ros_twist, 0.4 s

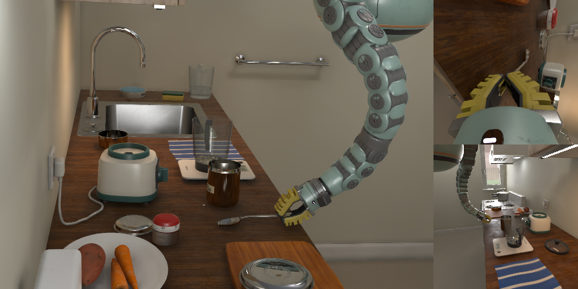R 385 -13 942, 56 -58 -58, 39 -43 81, 1. Camera 1712 709 1563, -78 -55 -29, -59 81 6

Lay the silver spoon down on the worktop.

twist: {linear: {x: 0.000, y: 0.000, z: 0.000}, angular: {x: 0.00, y: 0.00, z: 0.00}}
gripper: {position: 0.016}
